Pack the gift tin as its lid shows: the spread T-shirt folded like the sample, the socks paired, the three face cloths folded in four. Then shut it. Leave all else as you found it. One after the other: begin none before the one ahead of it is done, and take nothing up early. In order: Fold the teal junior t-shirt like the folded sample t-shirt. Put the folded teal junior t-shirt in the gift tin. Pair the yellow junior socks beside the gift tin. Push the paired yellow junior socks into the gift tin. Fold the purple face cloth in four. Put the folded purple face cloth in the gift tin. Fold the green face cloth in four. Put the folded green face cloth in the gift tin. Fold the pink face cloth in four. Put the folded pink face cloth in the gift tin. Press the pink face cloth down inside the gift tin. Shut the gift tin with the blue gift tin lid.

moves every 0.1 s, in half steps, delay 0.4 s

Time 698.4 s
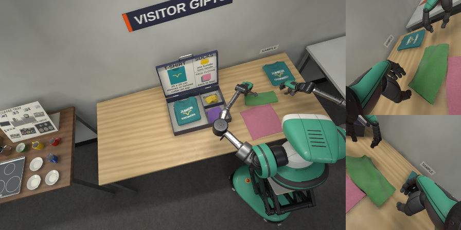C560 R655837471490599508455488588029t515525624i521568625m504569625r488569621l472570609e741803395 L590837475509599505439510421045t515483624i521423626m504423625r487422621l472421609e526790383

R510494488498496499500 L508498494499522502500
R512494489500494497500 L509498495500522503500
R512496489 L511500493500520503500
R513496490498496499500 L512500495500520503500
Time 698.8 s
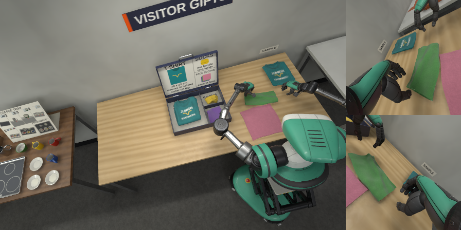C560 R658836468491599508452489587029t515525624i521568625m504569625r488569621l472570609e743802393 L591837474507600504427508432045t515483624i521423626m504423625r487422621l472421609e528791385

R512494489498496499500 L514498496500522503500
R512494489501494498500 L514498496499522502500
R512496489501494498500 L515500494499520502500
R511496491498496499500 L516500493499520504500
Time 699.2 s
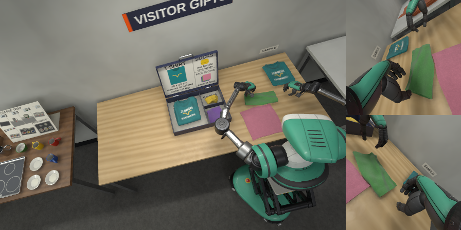C560 R661835466492599507449490585029t515525624i521568625m504569625r488569621l472570609e745800390 L593837473506600503417506444045t515483624i521423626m504423625r487422621l472421609e531793387

R511496491498496499500 L518500494499522504500
R511496491500496497500 L518498497500522503500e524494518
R511496491500496497500 L519500495500522503500
R509496489498496499500 L519498495500520503500
